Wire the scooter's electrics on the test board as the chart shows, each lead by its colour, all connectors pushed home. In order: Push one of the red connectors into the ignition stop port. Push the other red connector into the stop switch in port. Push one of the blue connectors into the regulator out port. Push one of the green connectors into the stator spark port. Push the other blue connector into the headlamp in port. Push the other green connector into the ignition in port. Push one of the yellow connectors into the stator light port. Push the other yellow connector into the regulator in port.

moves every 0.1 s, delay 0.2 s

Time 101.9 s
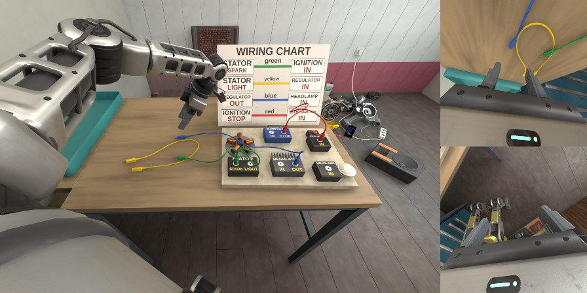C546 R605541241500600500588500452110e617518178 L464599374442581490515499401052e447529334 E529546

L499508501
hold
hold
hold
hold
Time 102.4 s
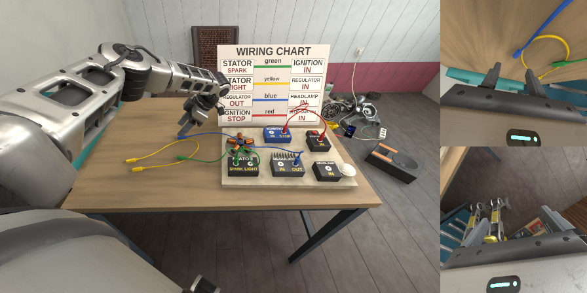C546 R605541241500600500588500452110e617518178 L462607377434574490515500401052e454536334 E529546

hold
L501502500500503500473e501496500
L501505500500507500500
L502508499500509500500
L501511499500510500500
L501513499500507500500
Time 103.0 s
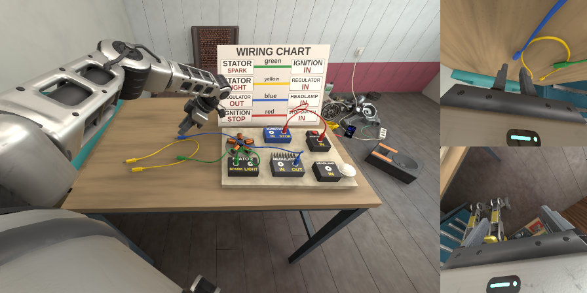C546 R605541241500600500588500452110e617518178 L462609377433574495508500400025e454535334 E529546

L501514499500503500500
L500511500
L500507500500501500500
hold
hold
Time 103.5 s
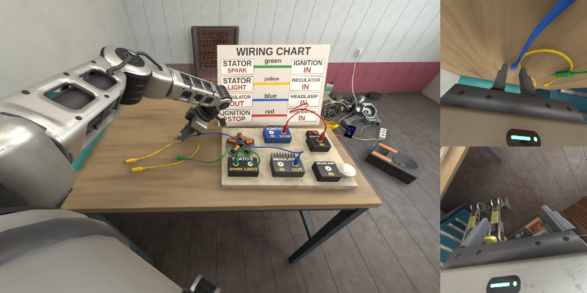C546 R605541241500600500588500452110e617518178 L463615376433574500499500400025e453538334 E529546

L500500500500500500475
hold
hold
hold
hold
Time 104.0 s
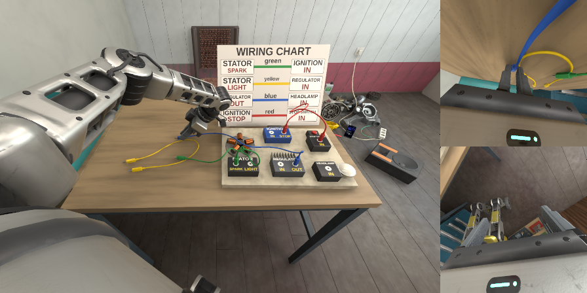C546 R605541241500600500588500452110e617518178 L463616376433574501499500400012e454538334 E529546

hold
L504486499500498498500
L509471497500496495500
L517460495501494492500
L523455492501492490500e491473500
L530454489501490487500e494474500
L535456488501488485500e495476498
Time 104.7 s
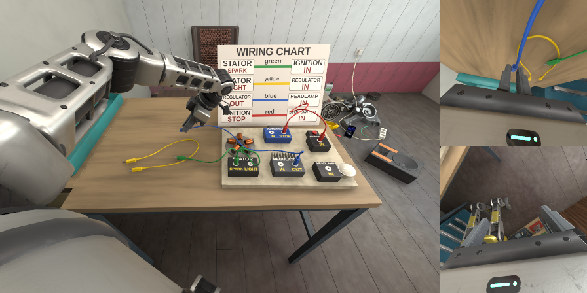C546 R605541241500600500588500452110e617518178 L468602374440580498505501400012e450532334 E529546

L539459488502488485500
L540460487503488485500
L542462486504488484500
L544465486504487484500
L548472484505487485500e505487497
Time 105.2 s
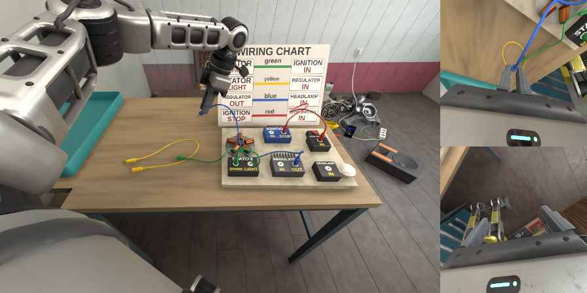C546 R605541241500600500588500452110e617518178 L489579368466594491527501404012e447519333 E529546

L553481482506488485500e509490498
L555490480507489485500e511494499
L555496479507489486500e514496499
L555499478507489487500e518497499
L555501479508489487500e521499499
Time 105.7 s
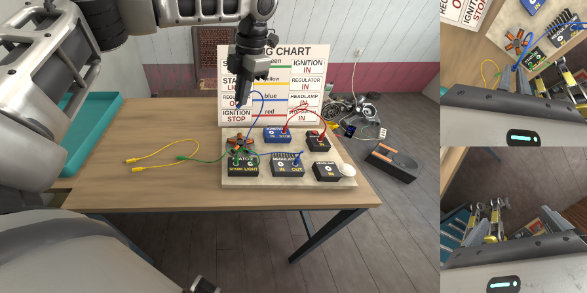C546 R605541241500600500588500452110e617518178 L516568358495600498549501413012e451513332 E529546

L555501479509489488500e524497497
L554501479509489488500e528496495
L553504479510488488500e530498494
L551509479510488488500e533498492
L547516479511489489500e533502491
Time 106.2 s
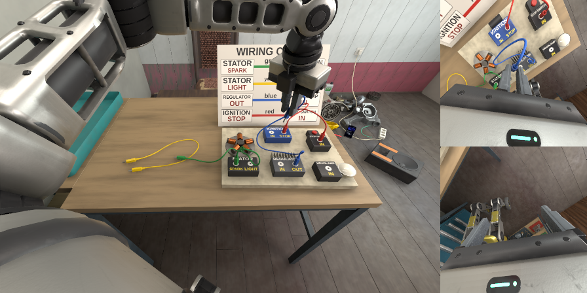C546 R605541241500600500588500452110e617518178 L547568346516597516566501425012e464511330 E529546

L543522479512489489500e536505489
L540528478512488490500
L536531479512488491500
L529535484511490492500
L521537489510492494500
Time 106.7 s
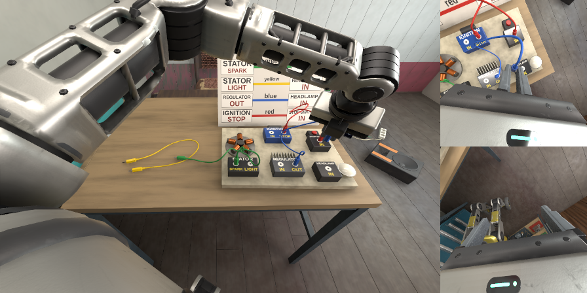C546 R605541241500600500588500452110e617518178 L571579334528587540581500442012e484513324 E529546

L511533495507495496500e521518488
L503526499504497498500
L499516501
L499507501
hold
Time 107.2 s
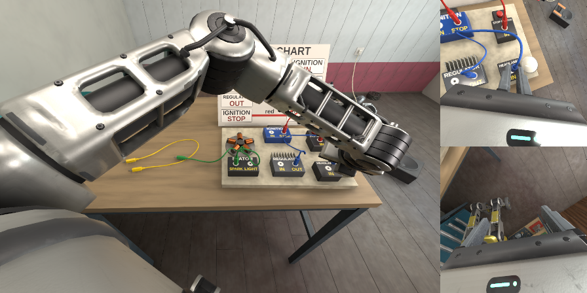C546 R605541241500600500588500452110e617518178 L579595330530578554587500451012e498523317 E529546

hold
L500500500
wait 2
L501501501
L501502501500500499500
L500504501
L500506500
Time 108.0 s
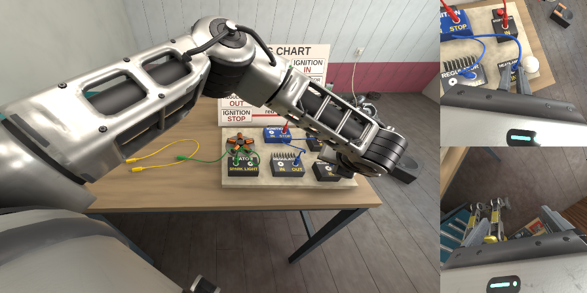C546 R605541241500600500588500452110e617518178 L579597330530578554587500451012e499524317 E529546

L500507500
L500508500
hold
L500508500
hold
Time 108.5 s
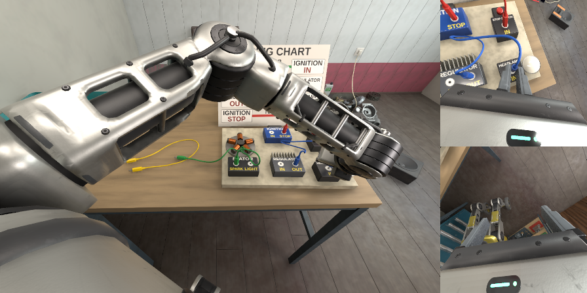C546 R605541241500600500588500452110e617518178 L579599330531578555587500451012e499526317 E529546

hold
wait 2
L500505500
L500509500
L500512500
L500514500
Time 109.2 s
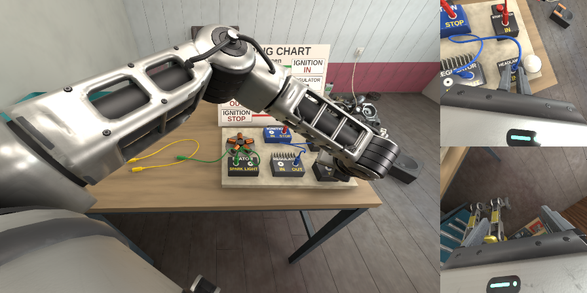C546 R605541241500600500588500452110e617518178 L579600330531578555587500451012e499527317 E529546

L500513500
L500510500
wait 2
L500506500
L500502500
L500500500
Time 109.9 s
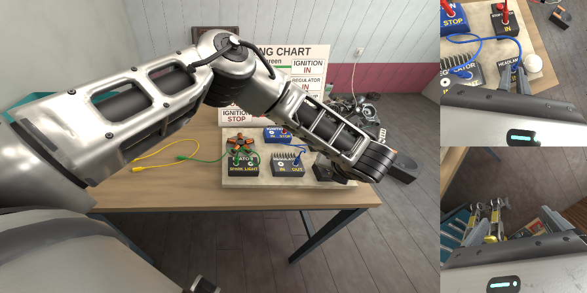C546 R605541241500600500588500452110e618518178 L579602330531577556587500452012e500528317 E529546

L500499500
L500498500
hold
hold
L500498500500500500514
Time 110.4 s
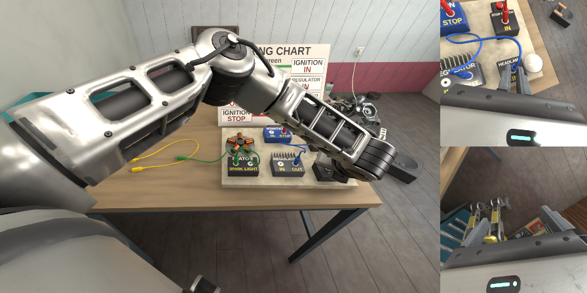C546 R605540241500600500588500452110e617518178 L579601330531578554587500451012e499528317 E529546

hold
hold
hold
L497495496500501501500e499492500
L493484489499502501500e496483502
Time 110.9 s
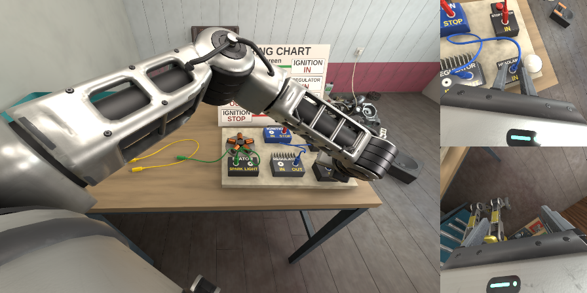C546 R605541241500600500588500452110e617518178 L579601330531578554587500451026e499528317 E529546

L486472487495504503526
L477463490490508506500
L467464497487512509500
L457472505485515512500
L450482509484516513500
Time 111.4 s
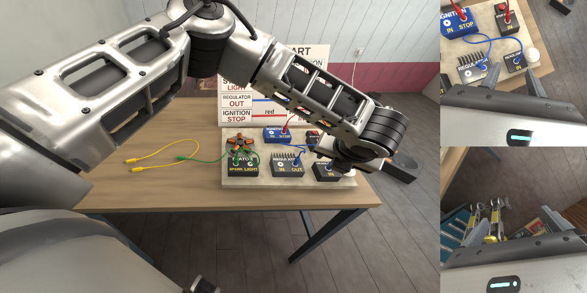C546 R605541241500600500588500452110e617518178 L571588325530585543582500443052e492518321 E529546

L446488511485516514500e452494515
L444491511486516515500e458496510
L443493512487516516500e462501508
L442496513487515517500e468501505
L441499513488515518500
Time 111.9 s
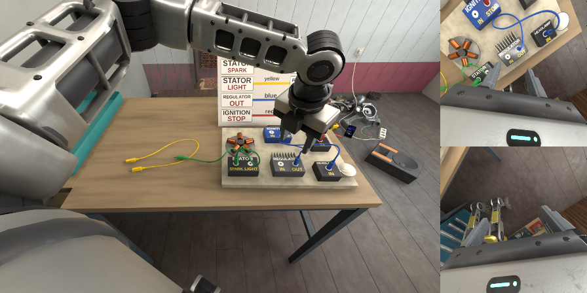C546 R605540241500600500588500452110e617518178 L543579330514598512562500422052e466512330 E529546

L441500514490516518500
L440501515491516519500
L440505515492516520500
L442511515493516520500e487502500
L444518515494516521500
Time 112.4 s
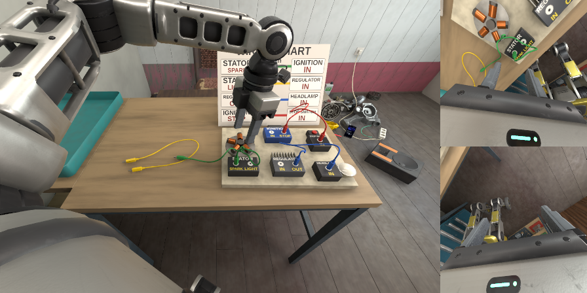C546 R605540241500600500588500452110e617518178 L511578338482598493536500407052e451514332 E529546

L447524515496515521500
L449529515497515521500
L451531515498515520500
L457532513500514518500e502512502
L465532511501512515500
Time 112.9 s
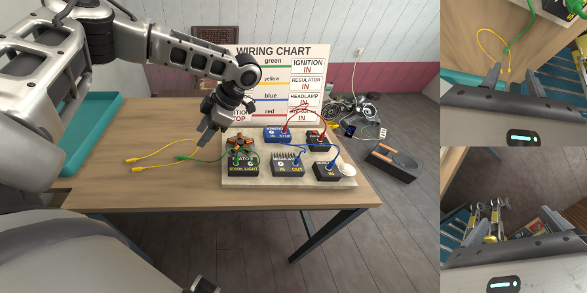C546 R605540241500600500588500452110e617518178 L482590346445583496508500400052e446518333 E529546

L474530509501509512500
L482526506500506508500
L490518503500504504500
L496510502
hold
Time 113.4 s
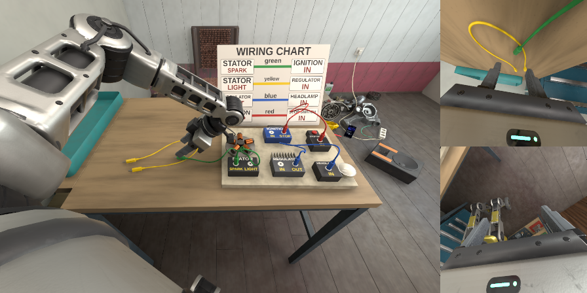C546 R605541241500600500588500452110e617518178 L466606351428569507490499400052e448526334 E529546

hold
hold
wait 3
L501504498500504500473
L502509497500509500500
L501515497500509500500
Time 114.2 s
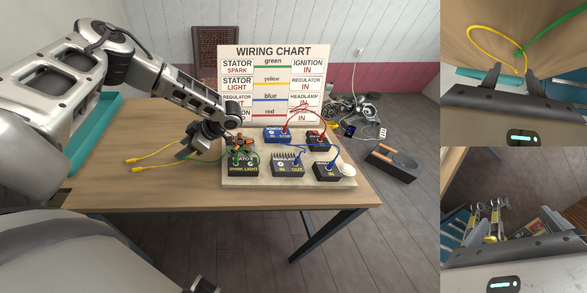C546 R605541241500600500588500452110e617518178 L466608351428569508489500401052e448528334 E529546

L501518498500507500500
L500514499500504500500
L500508500
hold
hold
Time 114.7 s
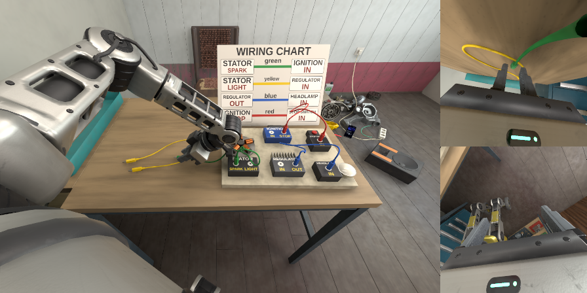C546 R605541241500600500588500452110e617518178 L467615350429568517476500403025e450531334 E529546

L500500500500500500475
hold
hold
hold
hold
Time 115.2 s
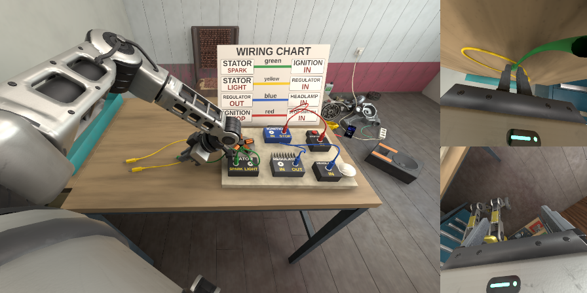C546 R605541241500600500588500452110e617518178 L466615350429568517476500403013e450532334 E529546

hold
L502485501500498498500
L503469503499494495500e488478499
L504455506498490492500
L506448510498487489500
L509446515499484486500
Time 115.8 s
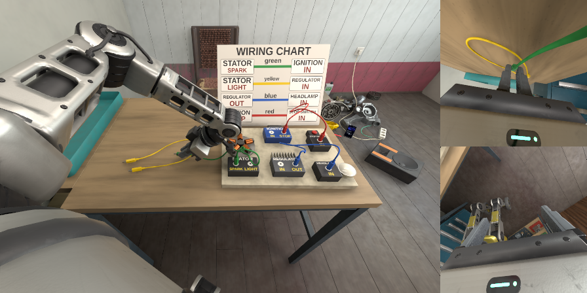C546 R605541241500600500588500452110e617518178 L467609351431571514480500402012e447527334 E529546

L510447518500481484500
L511448520501480482500e484480493
L512449521502480482500e488481493
L514451520504480483500e492485494
L517455519505480483500e496487495
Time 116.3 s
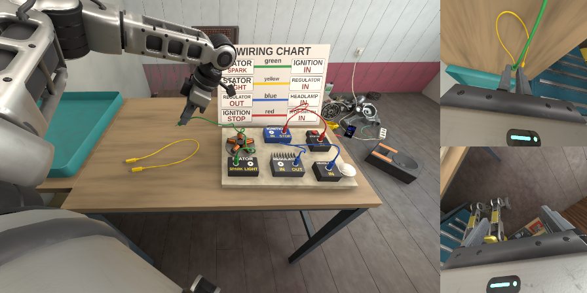C546 R605541241500600500588500452110e617518178 L472580359452588495512500401012e435514330 E529546

L527466517507481483500
L539478513508481484500
L549491509509480485500
L556499507510480485500
L558503506511480485500e518498503
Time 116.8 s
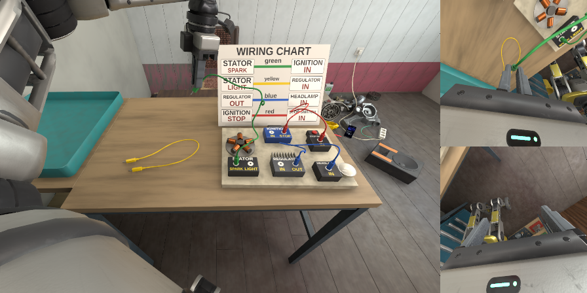C546 R605541241500600500588500452110e617518178 L485559368486599493548501412012e436508329 E529546

L559505505513480486500e520497502
L558509504514480487500e521499502
L556515503514480488500e524501502
L551525501515481490500
L545534498515483492500
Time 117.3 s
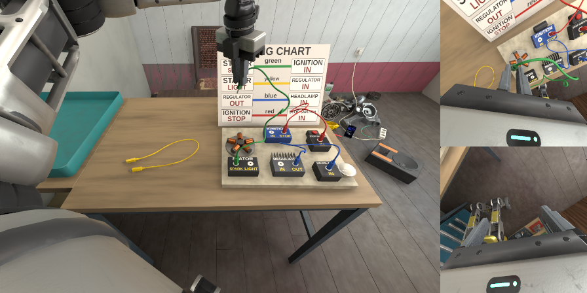C546 R605541241500600500588500452110e617518178 L517560371511598515577501437012e446507330 E529546

L540541496514484493500
L536544496513485494500
L527545496512488496500e535515498
L517543497509491497500e528517498
L508537499506494498500e518518499
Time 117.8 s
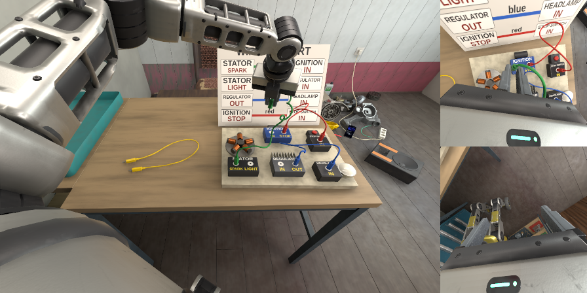C546 R605541241500600500588500452110e617518178 L541578371515589544594500466012e464512331 E529546

L502530500503497499500e510516500
L500518500e503508500
L499508499
hold
hold
